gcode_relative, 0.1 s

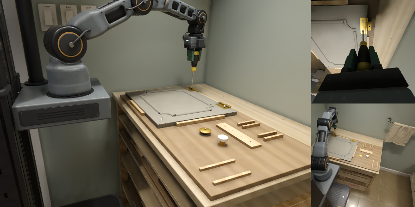R 652 162 201, -1 0 -100, 98 18 -1, 32. Base. Camera 50 -822 362, 35 87 -33, 93 -37 1

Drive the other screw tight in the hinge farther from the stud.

G91 G1 X-0.9 Y-0.2 Z-0.1 A0.1 B-0.1 C-12.4 S1.2
